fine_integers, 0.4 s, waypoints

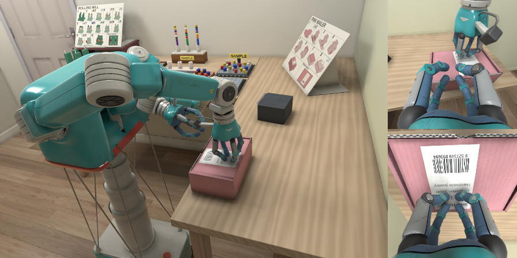R 528 -97 88, 7 0 -100, 76 64 5, 19, tips 0 -16 123, 16 0 123, 0 17 123, -17 0 123. L 416 -26 131, 92 -22 -31, 5 -74 67, 21, tips 0 17 123, 17 0 123, 0 -17 123, -18 0 123. Base. Camera 695 -752 609, -33 79 -52, 94 31 -11
52833,-9693,8758,12991,27931,496,1904,0,-1574,12270,1572,0,12299,0,1670,12325,-1671,0,12297,41617,-2572,13103,20822,5940,13683,2136,0,1737,12312,1734,0,12317,0,-1738,12314,-1780,0,12329,0,0,0

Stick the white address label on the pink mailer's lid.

52842,-9735,7609,12996,27924,477,2642,0,-2366,12576,2172,0,12499,0,1659,12328,-1687,0,12375,41936,4097,14205,20811,4946,13165,2147,0,1824,12310,1745,0,12314,0,-1726,12317,-1753,0,12304,1,0,-1
